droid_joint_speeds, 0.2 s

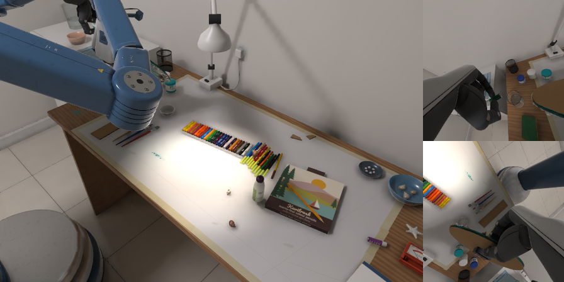R joints 52 45 -56 125 68 -91 -127, 641 -132 1036, 69 34 -63, -67 -2 -74, 0, tips 22 37 180, 28 57 162, 8 57 157, -15 56 154, -39 98 155. L joints 56 36 -61 123 30 -111 86, 671 146 1050, 2 -1 -100, -91 -42 -1, 1, tips 24 -50 155, 26 -80 156, 9 -64 89, -15 -61 80, -31 -59 72. Torso joints 470. Camera 37 -1117 1551, 56 53 -64, 68 -73 0

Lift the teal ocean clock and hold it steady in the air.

[-0.50, 0.32, -0.20, 0.39, -1.23, 0.86, -0.34, 1.00, 0.000, 0.000, 0.000, 0.000, 0.000, 0.000, 0.000, 0.000, 0.000, 0.000, 0.000, 0.000, 0.000, 0.000, 0.000, 0.26, -0.05, -0.21, -0.15, 0.17, -0.16, 0.44, 1.00, 0.000, 0.000, 0.000, 0.000, 0.000, 0.000, 0.000, 0.000, 0.000, 0.000, 0.000, 0.000, 0.000, 0.000, 0.000, 0.000]
